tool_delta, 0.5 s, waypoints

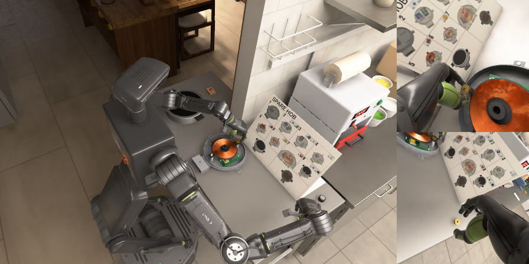R 425 1086 488, 1 100 1, 23 -1 97, 38, tips 15 20 125, 24 74 125, 7 73 125, -10 40 66, -21 39 60. L 227 1146 922, 2 100 -2, -100 2 7, 10, tips 15 -29 124, 15 -63 125, 7 -45 63, -11 -43 56, -22 -41 51. Base. Camera 1205, 2 76 65, 100 -2 0

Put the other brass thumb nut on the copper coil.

R500500500500500500501t500500500i500500500m500500500r500500499l500500500 L499500502500500566490t500488497i502513496m500500500r500500499l501501500 B500500500
